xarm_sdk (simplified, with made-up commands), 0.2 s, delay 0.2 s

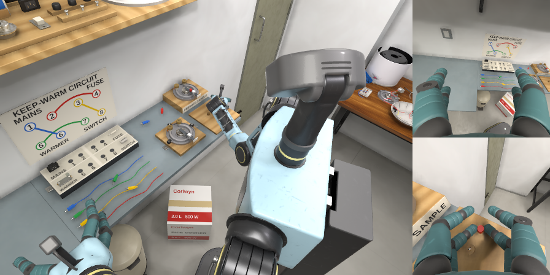R 373 -659 41, 10 -82 -57, -99 -12 0, 22, tips 19 -19 131, 19 19 131, -19 12 130, -19 -15 130. L 384 315 487, 81 -37 -46, -35 -93 12, 112, tips 19 66 131, 19 -66 131, -19 -66 131, -19 66 131. Base. Camera 124 412 976, 18 -64 -75, -93 -36 8
right.set_servo_cartesian([372.8, -658.6, 41.4, 179.9, -55.4, -82.9])
right.set_gripper_position(169)
right.move_thumb(18.6, -19.4, 131.0)
right.move_index(18.6, 19.0, 130.9)
right.move_middle(-18.6, 12.1, 129.9)
right.move_ring(-18.6, -14.8, 129.8)
left.set_servo_cartesian([383.7, 315.3, 486.6, 165.2, -61.5, -7.7])
left.set_gripper_position(850)
left.move_thumb(18.6, 66.1, 131.0)
left.move_index(18.6, -66.2, 131.0)
left.move_middle(-18.6, -66.2, 131.0)
left.move_ring(-18.6, 66.2, 131.0)
base.move(0.0, 0.0, 0.0)

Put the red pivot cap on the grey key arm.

right.set_servo_cartesian([377.5, -645.4, 108.5, 179.9, -55.3, -76.2])
right.set_gripper_position(170)
right.move_thumb(18.6, -18.7, 130.9)
right.move_index(18.6, 19.3, 131.0)
right.move_middle(-18.6, 8.6, 128.4)
right.move_ring(-18.6, -11.5, 128.8)
left.set_servo_cartesian([383.5, 315.4, 486.6, 165.3, -61.5, -7.7])
base.move(0.0, 0.1, 0.0)
